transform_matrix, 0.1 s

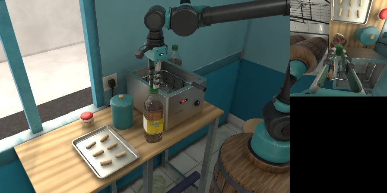R 598 292 296, 1 0 -100, 99 -12 1, 18. Camera -51 856 780, 66 -52 -54, -63 -78 0
matrix: 0.124 0.992 0.006 0.598 0.992 -0.124 0.001 0.292 0.002 0.006 -1.000 0.296; gripper: 0.018

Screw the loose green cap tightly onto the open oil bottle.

matrix: 0.130 0.992 0.006 0.599 0.992 -0.130 0.001 0.292 0.002 0.006 -1.000 0.299
